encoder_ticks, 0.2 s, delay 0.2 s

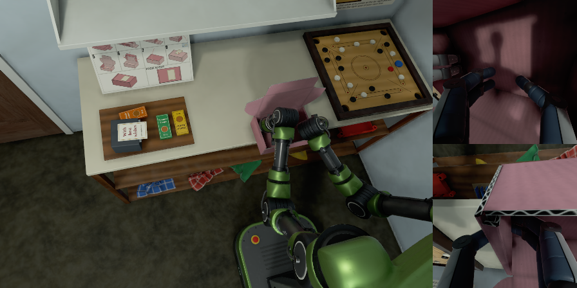R joints -26 13 98 -54 -107 -77, 568 -115 785, 36 -11 -93, -1 99 -12, 4, tips 0 -6 140, 12 16 145, -12 15 146. L joints -17 18 97 -16 -103 -85, 583 34 791, 14 -47 -87, 25 87 -43, 32, tips 0 26 146, 12 -23 146, -12 -23 147. Torso joints 505. Base. Camera 166 510 1900, 34 -17 -93, -24 -97 9
1749,2199,3168,1432,829,1172,4,0,-6,140,12,16,145,-12,15,146,1850,2254,3153,1867,873,1076,32,0,26,146,12,-23,146,-12,-23,147,505,0,0,2048

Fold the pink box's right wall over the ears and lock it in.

1747,2199,3140,1432,835,1182,0,0,8,134,12,-1,138,-12,-5,137,1854,2252,3139,1872,877,1078,57,0,50,149,12,-23,146,-12,-23,147,503,0,0,2048
